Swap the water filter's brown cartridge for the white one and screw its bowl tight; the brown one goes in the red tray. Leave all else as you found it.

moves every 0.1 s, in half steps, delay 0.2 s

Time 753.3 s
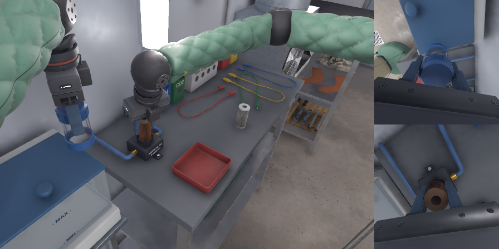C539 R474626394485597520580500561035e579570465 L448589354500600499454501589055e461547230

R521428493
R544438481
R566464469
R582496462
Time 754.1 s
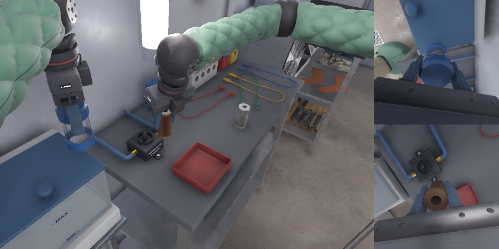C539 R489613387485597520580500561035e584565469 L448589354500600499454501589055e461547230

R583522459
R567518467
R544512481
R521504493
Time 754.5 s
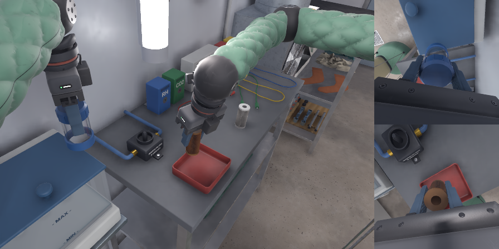C539 R510620377485597520579500561035e588569471 L448589354500600499454501589055e461547229

hold
R502496499
hold
R502498499
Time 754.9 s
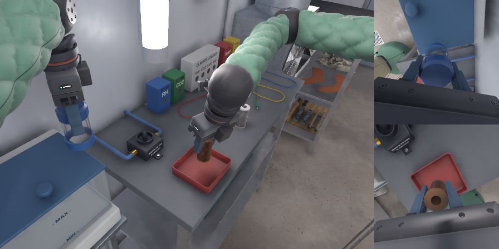C539 R516622375485597520580500561035e589571471 L448589354500600499454501589055e461547230

R503506501
R503518501
R502534499e505532496
R504546499
R504546499
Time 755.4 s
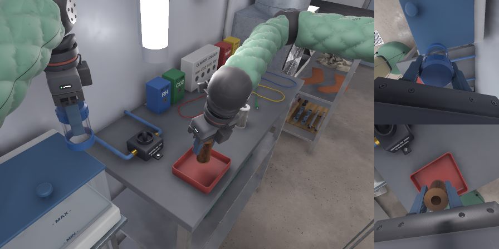C539 R516623375485597520580500561035e589572471 L448589354500600499454501589055e461547230

R503538501
R502524499
R502510499
R502502499
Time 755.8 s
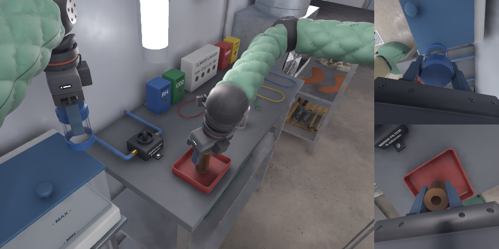C539 R516632375485597520580499561035e590578470 L448589354500600499454501589055e461546230

R503500501
hold
hold
R503500501500500500527
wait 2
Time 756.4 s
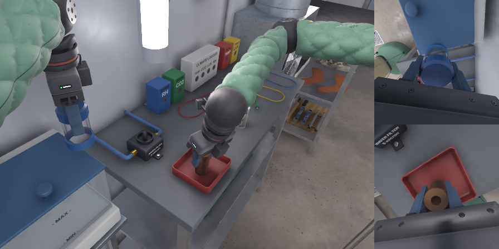C539 R516635375485597520580500561035e590579470 L448589354500600499454501589055e461546230

hold
hold
hold
R502490499
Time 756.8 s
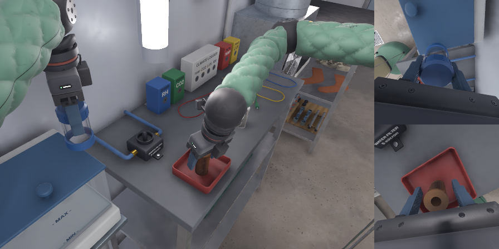C539 R516635375485597520580500561062e590579470 L448589354500600499454501589055e461546230

R502476499
R504454501500500500503
R506430504
R511420515500500500505
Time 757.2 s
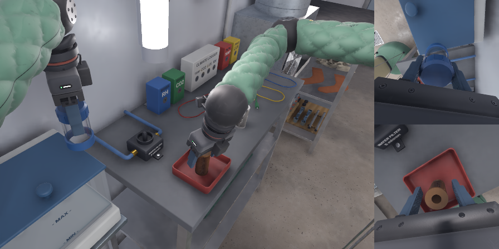C539 R516632375485597520580500561062e590578470 L448589354500600499454501589055e461546230

R525432531
R540454554
R552478573
R561494585498500501505
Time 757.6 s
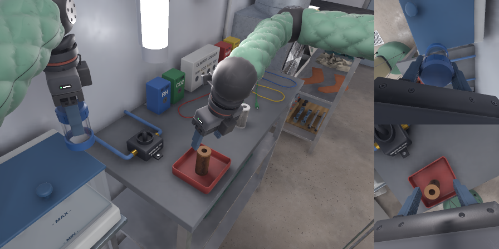C539 R519618379485597520579500561067e592570474 L448589354500600499454501589055e461546230

R564502588
R564506590
R561506587
R561504585502500499505
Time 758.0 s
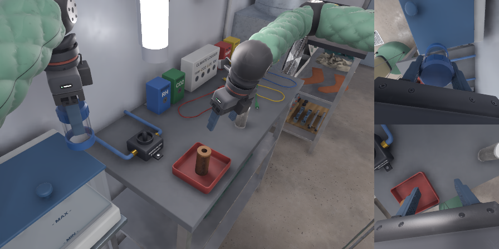C539 R531618397485597519579501561072e613568485 L448589355500600499454501589055e461546230

R561504587
R561504587
R559504581
R548502568
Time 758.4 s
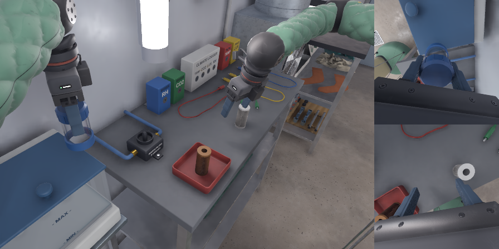C539 R541619413485597520579500561077e638566492 L448589354500600499454501589055e461546229

R534502545
R518500523500500500503
R508500510
R503498501
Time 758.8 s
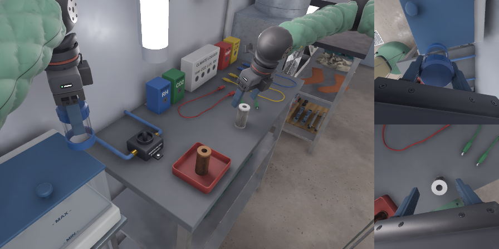C539 R552620428485597520579500561077e658564495 L448589354500600499454501589055e461546229

hold
hold
hold
hold
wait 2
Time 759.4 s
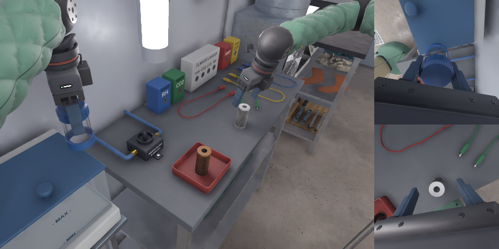C539 R552620429485597520579500561080e660564495 L448589355500600499454501589055e461547229

R499498498
hold
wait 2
R501508497500500500495
R501520497500500500487
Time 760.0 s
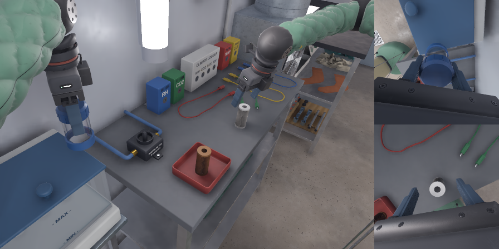C539 R552620429485597520579500561080e660564495 L448589355500600499454501589055e461547229

R501538497
R501548497500500500496
R502552495e490520497 L502496499
R501548497
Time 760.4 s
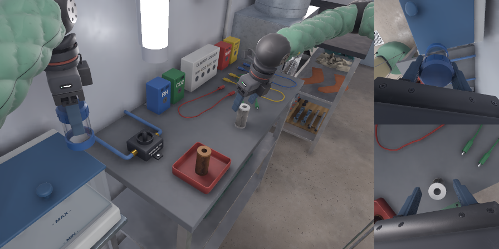C539 R552626428485597520579500561063e660567494 L448589354500600499454501589055e461547229

R502534499
R502520499500500500464
R504510499
R501502497
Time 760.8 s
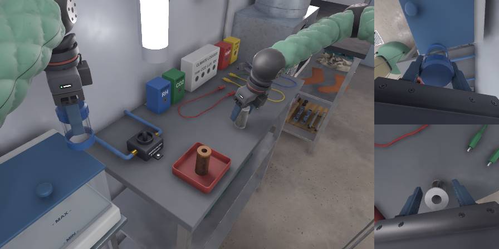C539 R552635428485597519579500561054e659570494 L448589355500600499454501589055e461546229

hold
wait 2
R502484499
R500464500
R495434498
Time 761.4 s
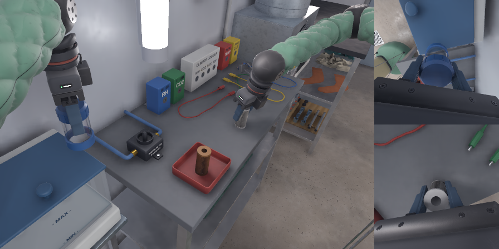C539 R552636428485597519579500561036e659571494 L448589354500600499454501589055e461546229

R487412492
R466410482
R445424474
R421448466
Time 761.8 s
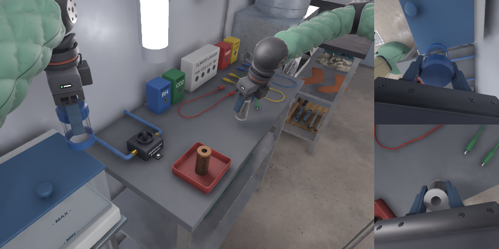C539 R550624428485597520579500561036e657566494 L448589355500600499454501589055e461546229

R404468459e378492484
R400486456
R397494453501500502500
R395496453
